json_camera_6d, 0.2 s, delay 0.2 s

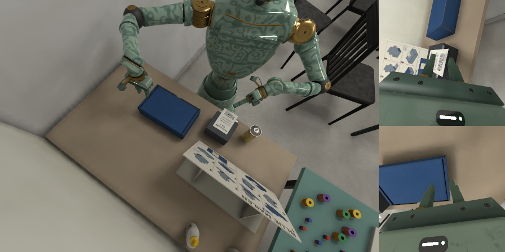R -224 -163 828, -5 39 92, -89 -44 13, 36. L 245 -108 894, -88 44 19, 19 -5 98, 32. Base. Camera 897, 7 -35 -93
{"right": {"position": [-0.224, -0.163, 0.828], "rotation": [-0.453, 0.813, -0.365, -0.890, -0.436, 0.134], "gripper": 0.036}, "left": {"position": [0.245, -0.108, 0.894], "rotation": [-0.439, -0.898, 0.035, 0.187, -0.053, 0.981], "gripper": 0.032}, "base": [0.000, 0.000, 0.000]}

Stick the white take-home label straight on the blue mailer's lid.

{"right": {"position": [-0.227, -0.169, 0.830], "rotation": [-0.527, 0.783, -0.331, -0.847, -0.514, 0.134], "gripper": 0.036}, "left": {"position": [0.252, -0.105, 0.899], "rotation": [-0.450, -0.887, 0.102, 0.139, 0.043, 0.989], "gripper": 0.032}, "base": [0.000, 0.000, 0.000]}
